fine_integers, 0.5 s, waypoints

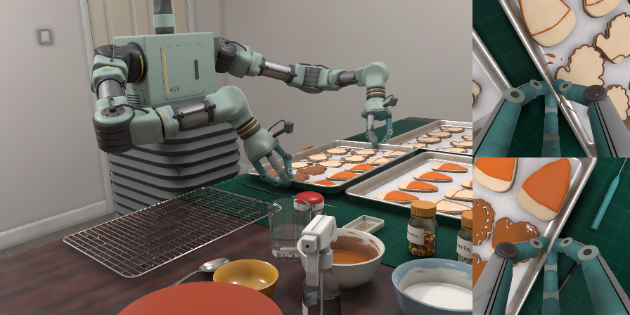R 552 -56 29, 40 36 -84, 0 -92 -39, 1, tips 0 -12 146, 5 5 146, -6 3 145. L 552 399 30, 26 -40 -88, 0 -91 41, 1, tips 0 11 146, 6 -5 147, -6 -4 146. Camera 1287 -939 397, -69 67 -25, 71 71 -6
55227,-5605,2949,-26890,1132,-5661,105,0,-1175,14596,532,489,14634,-604,264,14538,55171,39906,3047,26968,792,3535,104,0,1112,14630,561,-486,14652,-605,-356,14595

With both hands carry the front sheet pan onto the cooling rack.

55222,-5649,6818,-26904,1189,-5793,0,0,-133,14069,-729,-471,13741,613,-353,13746,55140,39980,6867,27023,682,3574,0,0,18,14077,-739,415,13752,591,314,13768
